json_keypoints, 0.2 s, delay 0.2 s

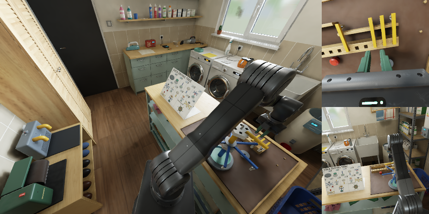R 384 -538 128, -1 1 -100, -86 -51 0, 21. Base. Camera -86 8 712, 73 10 -68, 13 -99 0
{"arm": {"points": [384.4, -539.2, 248.4, 401.2, -527.6, 128.4, 366.0, -548.7, 128.5]}, "base": [0.0, 0.0, 0.000]}

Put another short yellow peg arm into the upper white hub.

{"arm": {"points": [400.1, -559.2, 206.0, 417.0, -547.1, 86.0, 383.5, -570.9, 85.9]}, "base": [0.1, 0.0, 0.000]}
